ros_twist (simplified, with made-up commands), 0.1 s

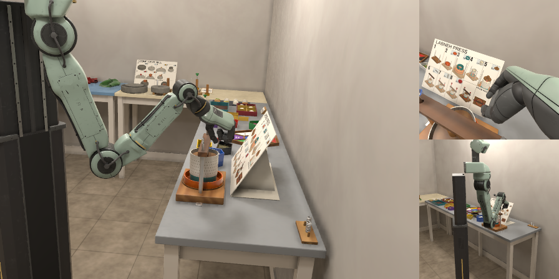R 378 465 230, -18 38 -91, 84 53 6, 9, tips 20 36 147, 21 76 149, 8 52 88, -13 48 78. Base. Camera 1039 -694 632, -50 82 -29, 84 54 5

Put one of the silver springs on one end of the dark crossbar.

twist: {linear: {x: 0.218, y: -0.024, z: -0.044}, angular: {x: -0.48, y: -0.46, z: 0.13}}
gripper: {position: 0.018}
thumb: {thumb_x: 0.000, thumb_y: 0.000, thumb_z: 0.000}
index: {index_x: 0.000, index_y: 0.000, index_z: 0.000}
middle: {middle_x: 0.000, middle_y: 0.000, middle_z: 0.000}
ring: {ring_x: 0.000, ring_y: 0.000, ring_z: 0.000}
cmd_vel: {linear: {x: 0.000, y: 0.000}, angular: {z: 0.00}}
